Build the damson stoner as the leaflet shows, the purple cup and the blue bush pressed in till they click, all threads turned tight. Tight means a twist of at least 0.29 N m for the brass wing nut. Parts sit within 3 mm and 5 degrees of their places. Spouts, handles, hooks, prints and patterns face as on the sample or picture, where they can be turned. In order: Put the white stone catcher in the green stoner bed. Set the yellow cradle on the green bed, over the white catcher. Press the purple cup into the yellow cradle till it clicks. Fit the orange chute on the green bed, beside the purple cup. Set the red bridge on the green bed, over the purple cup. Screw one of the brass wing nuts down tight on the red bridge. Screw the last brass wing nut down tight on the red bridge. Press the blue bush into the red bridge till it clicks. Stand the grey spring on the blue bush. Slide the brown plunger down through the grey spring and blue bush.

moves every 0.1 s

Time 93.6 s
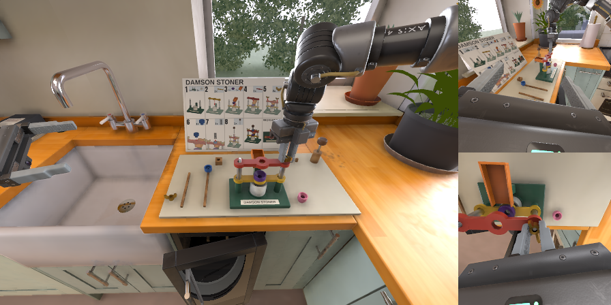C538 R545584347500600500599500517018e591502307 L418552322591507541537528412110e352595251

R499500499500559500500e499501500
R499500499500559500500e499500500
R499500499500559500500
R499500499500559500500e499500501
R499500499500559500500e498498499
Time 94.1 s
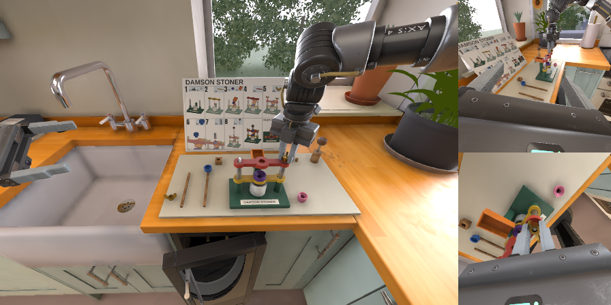C538 R545584347500600500571500429018e591502307 L418552322591507541537528412110e352595251

R499500499500559500500
R499500499500559500500e499499500
R499500500500558500500e499499500
R499500500500559500500
R499500500500559500500e500501500
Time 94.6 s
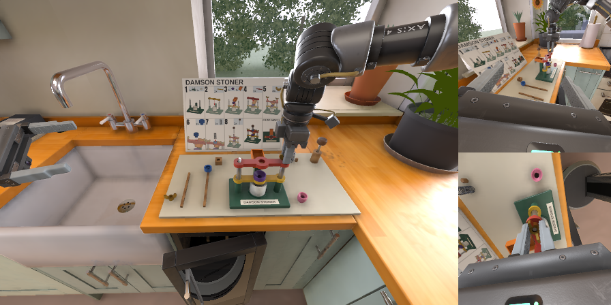C538 R545584347501600500484500401018e591501307 L418552322591507541537528412110e352595251

R499500500500559500500e500500500
R499500500500557500500
R499500500500549500500e500500500
R499500500500540500535e499497498
R499500500501527500500
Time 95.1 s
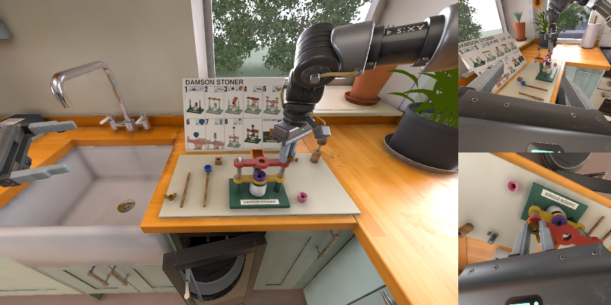C538 R545584347501600499415500447018e590501307 L418552322591507541537528412110e352595251

hold
R500500500500493500500
R501500500499474500500
R501500500500456500500e495492495
R500500500500444500500
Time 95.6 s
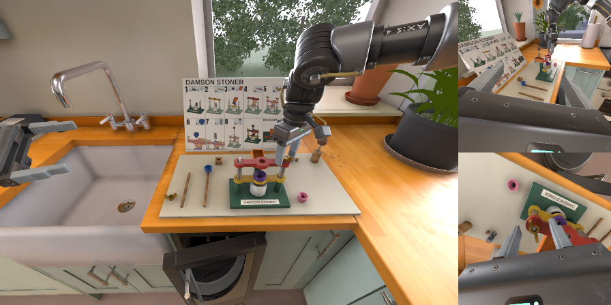C538 R545584347500600500425500434053e590500306 L418552322591507541537528412110e352595251

R500500499500438500500
R500499499500437500500e494490493
R500500500500438500500e496493496
R501500500500437500500
R501500500499436500500e499499500
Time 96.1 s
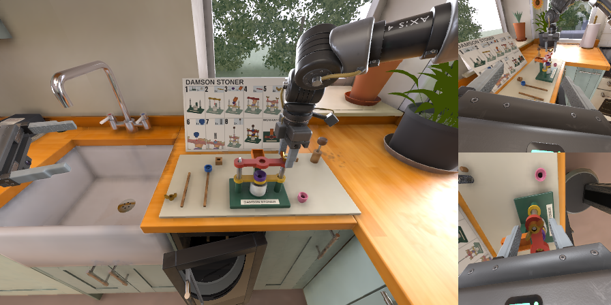C538 R545584347501600500516500401053e588496304 L418552322591507541537528412110e352595251

R501500500500437500500e501502501
R500500500500437500500
R500500500500437500500e501501501
R500500500500437500500
R500499500500437500500e501501501
